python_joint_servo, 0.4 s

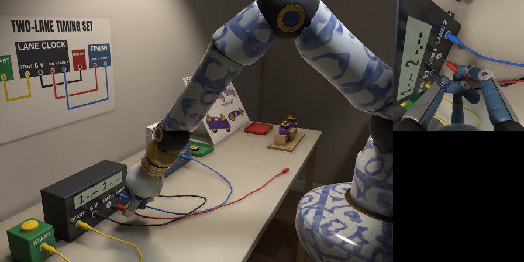R joints -44 46 -28 107 58 4 155, 610 162 42, 53 -3 -85, -85 5 -53, 13, tips 0 27 99, 8 2 145, -8 2 144. Torso joints 509. Base. Camera 130 744 475, 43 -85 -30, -89 -45 1
arm.servo_j([-0.771, 0.805, -0.496, 1.867, 1.017, 0.076, 2.706])
arm.gripper.move(0.013)
arm.move_thumb(0.000, 0.027, 0.099)
arm.move_index(0.008, 0.002, 0.145)
arm.move_middle(-0.008, 0.002, 0.144)
torso.move(0.509)
base.move(0.000, 0.000, 0.000)

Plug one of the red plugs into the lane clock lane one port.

arm.servo_j([-0.871, 0.886, -0.665, 1.792, 1.066, 0.240, 2.742])
arm.gripper.move(0.000)
arm.move_index(-0.001, 0.001, 0.141)
arm.move_middle(0.000, 0.001, 0.140)
